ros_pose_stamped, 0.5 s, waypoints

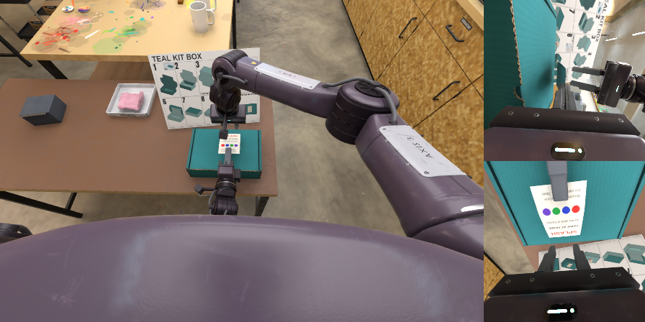R 555 67 153, 26 1 -97, -2 100 0, 34. L 458 67 130, 99 2 -11, 11 0 99, 0. Base. Camera 118 4 739, 45 2 -89, 5 -100 0
right_pose: {position: {x: 0.5552, y: 0.0670, z: 0.1533}, orientation: {x: -0.012, y: 0.992, z: 0.002, w: 0.129}}
right_gripper: {position: 0.0340}
left_pose: {position: {x: 0.4581, y: 0.0674, z: 0.1298}, orientation: {x: 0.519, y: 0.533, z: 0.478, w: 0.467}}
left_gripper: {position: 0.0002}
base: {forward: 0.0000, left: 0.0000, turn_left: 0.000}

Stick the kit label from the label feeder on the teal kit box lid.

right_pose: {position: {x: 0.5555, y: 0.0674, z: 0.1323}, orientation: {x: -0.012, y: 0.992, z: 0.002, w: 0.129}}
left_pose: {position: {x: 0.4597, y: 0.0680, z: 0.1126}, orientation: {x: 0.519, y: 0.532, z: 0.479, w: 0.467}}
left_gripper: {position: 0.0003}
base: {forward: 0.0000, left: -0.0002, turn_left: 0.000}
